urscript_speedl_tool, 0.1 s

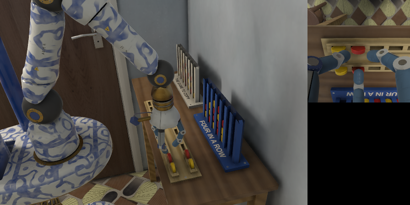R -10 583 648, 1 100 0, 31 0 95, 31, tips 0 -24 147, 20 12 147, -21 12 147. Base. Camera 1425, -5 54 84, 100 9 0

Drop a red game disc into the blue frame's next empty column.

speedl(in_tool([0.002, -0.003, 0.100, 0.00, 0.00, 0.00]), a=5)
rq_move(199)
set_thumb([0.000, 0.000, 0.000])
set_index([0.000, 0.000, 0.000])
set_middle([0.000, 0.000, 0.000])
set_base([0.000, 0.000, 0.00])
